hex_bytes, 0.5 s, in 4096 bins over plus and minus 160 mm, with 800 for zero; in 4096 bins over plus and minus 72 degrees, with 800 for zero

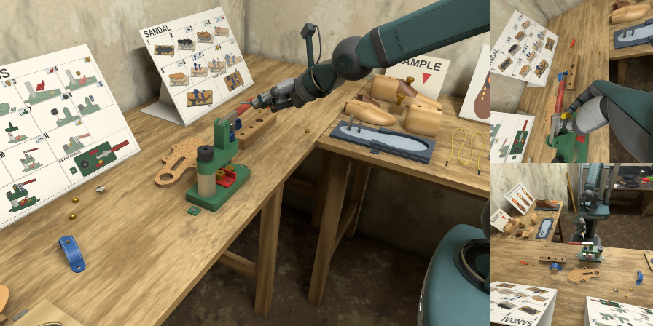R 39 349 764, -92 38 7, 32 63 71, 3, tips 15 34 124, 16 58 126, 6 45 63. Base. Camera 554, 2 55 83, 100 -3 0

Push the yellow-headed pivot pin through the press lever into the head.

52372292F888931A07FFF800800800800800800800800800800800800
